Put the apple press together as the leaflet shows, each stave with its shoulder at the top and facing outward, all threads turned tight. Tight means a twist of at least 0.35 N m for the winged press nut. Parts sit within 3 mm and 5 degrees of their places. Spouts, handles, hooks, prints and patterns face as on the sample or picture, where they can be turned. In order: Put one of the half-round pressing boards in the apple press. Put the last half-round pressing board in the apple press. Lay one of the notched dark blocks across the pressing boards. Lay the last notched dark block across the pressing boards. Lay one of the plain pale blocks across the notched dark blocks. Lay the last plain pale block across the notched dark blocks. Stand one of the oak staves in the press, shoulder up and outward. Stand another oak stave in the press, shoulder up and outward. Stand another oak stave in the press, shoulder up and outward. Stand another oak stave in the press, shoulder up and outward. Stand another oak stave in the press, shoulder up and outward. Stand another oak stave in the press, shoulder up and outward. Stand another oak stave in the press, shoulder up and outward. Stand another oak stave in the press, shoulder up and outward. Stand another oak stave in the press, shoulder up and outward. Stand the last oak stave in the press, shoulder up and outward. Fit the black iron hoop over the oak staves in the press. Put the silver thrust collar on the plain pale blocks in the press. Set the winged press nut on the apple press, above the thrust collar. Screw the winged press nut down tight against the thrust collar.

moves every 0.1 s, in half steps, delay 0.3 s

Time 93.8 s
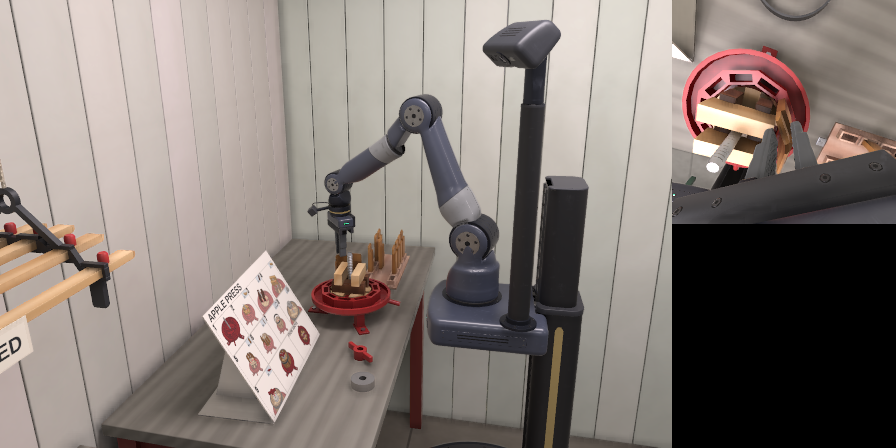C518 R500663668500600500467500594020e557552634

R531514562500574500500
R530516564502576501500
R532516565503576499500
R532514565501576498500
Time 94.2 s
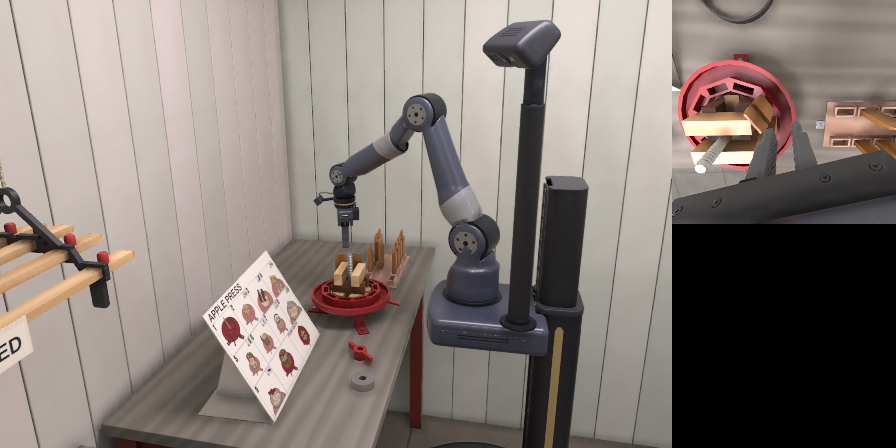C518 R505661678500600499505501600020e559552637

R530514564500576500500
R532516565502578501500
R532516565502576501500
R532514565500576500500
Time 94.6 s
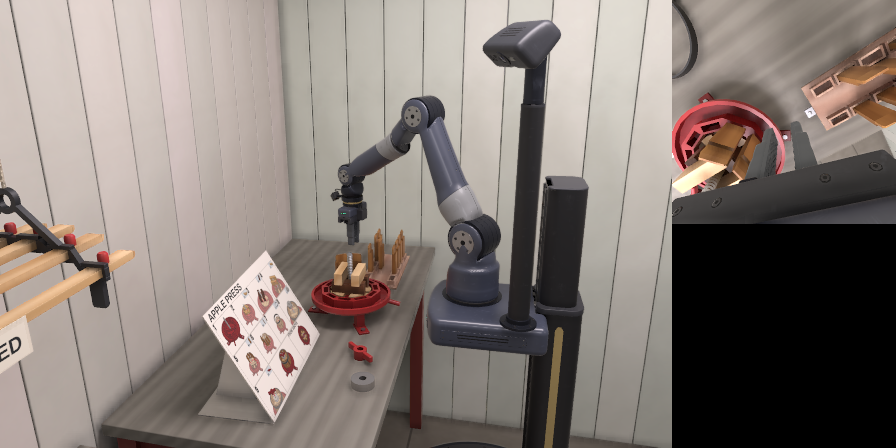C518 R511664692501600500558500581020e559554645

R530514564500576500500
R532514565500576500500
R529518560501570498500
R526520552503560499500
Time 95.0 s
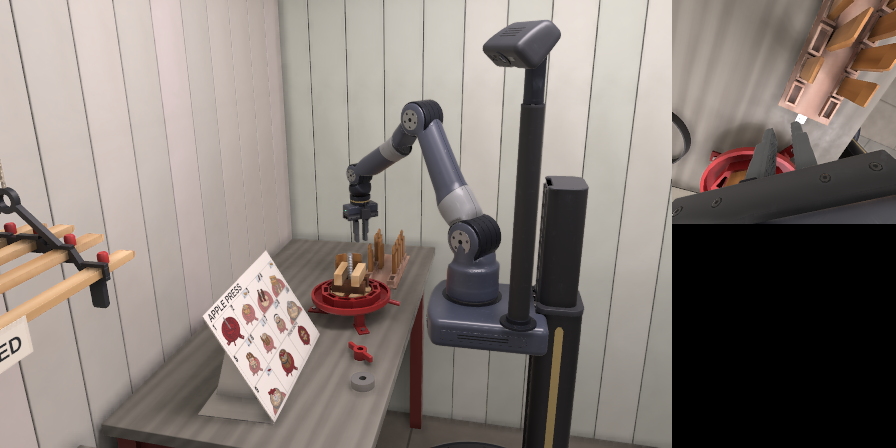C518 R518667707500600499593500536020e559558654

R517520536502542501500
R508516518502524501500
R504510506500510500500
R501506498
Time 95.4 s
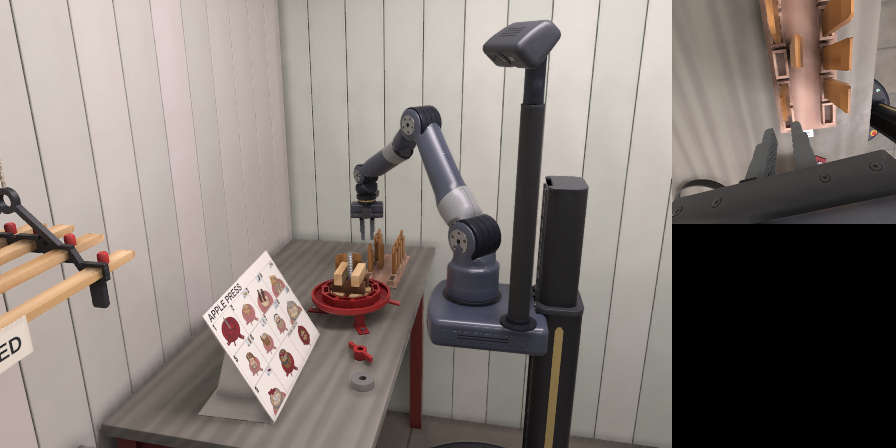C518 R524671721501600499599499484020e560563662

hold
hold
hold
R501508498
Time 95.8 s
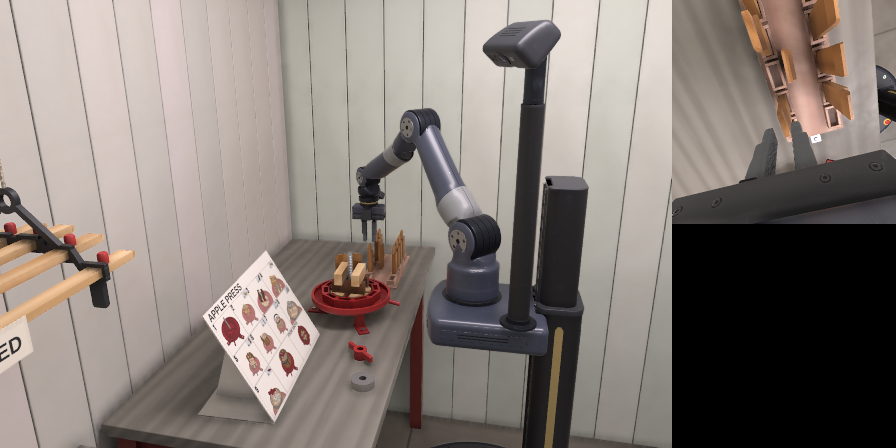C518 R525674723500600499596499473020e560565665

R502516501
R502526501
R501530498
R499526497
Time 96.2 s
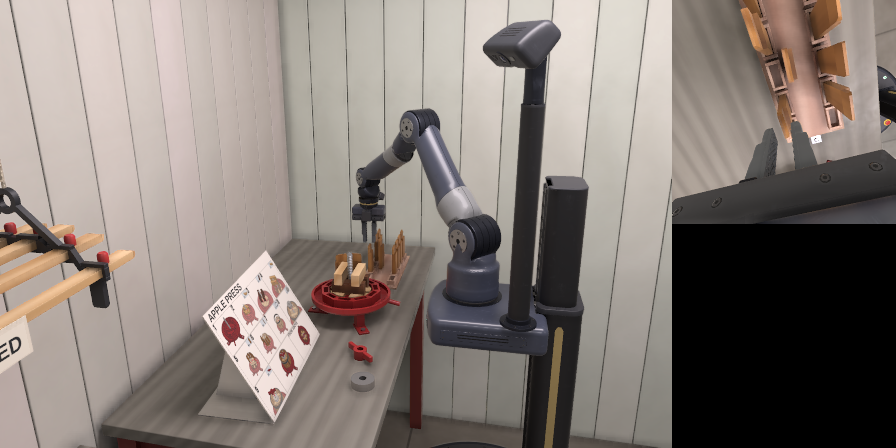C518 R525675723500600499596499474020e560565665

R499518497
R501510498
hold
hold
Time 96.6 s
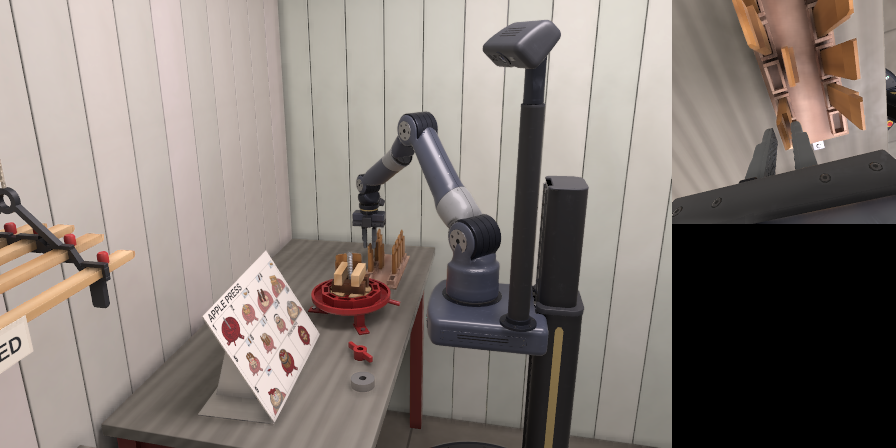C518 R525681724500600499596499474020e558567667

R501500498500500500480
hold
hold
R499498497
hold
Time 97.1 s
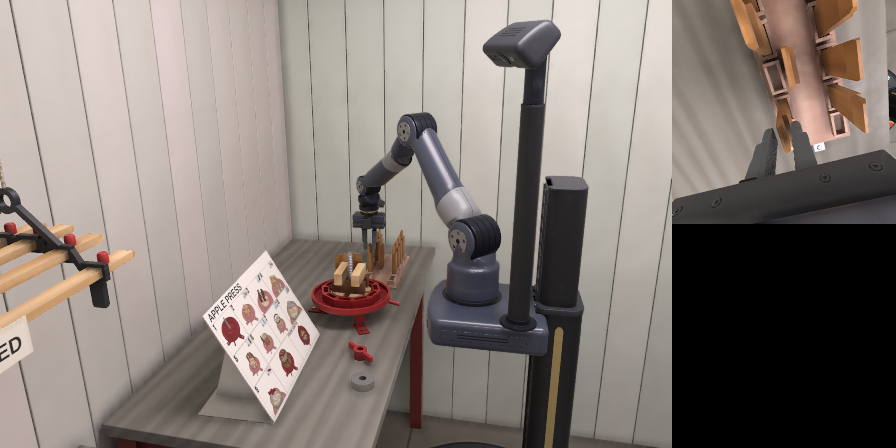C518 R525682724500600499596499474016e558568668

hold
hold
R501492498
R499482497
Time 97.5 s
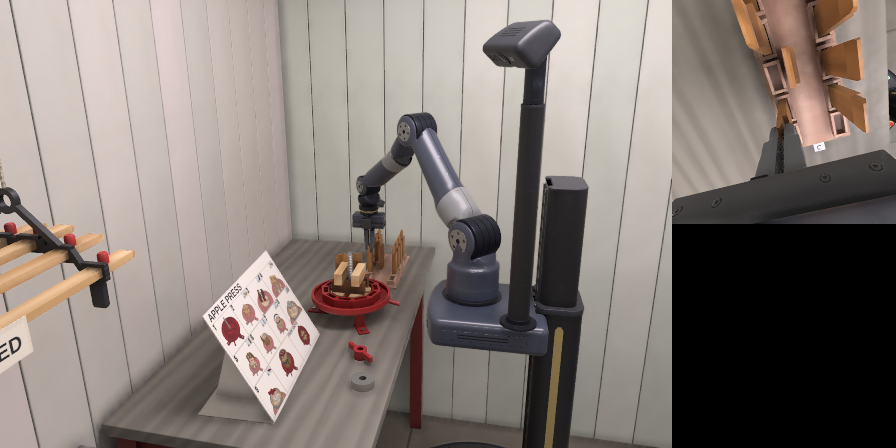C518 R525681724500600499596499474005e558568668

R492470493502492501500
R480462486502480501500
R458464476500460500500
R440472467500444500500
R427478461500432500500
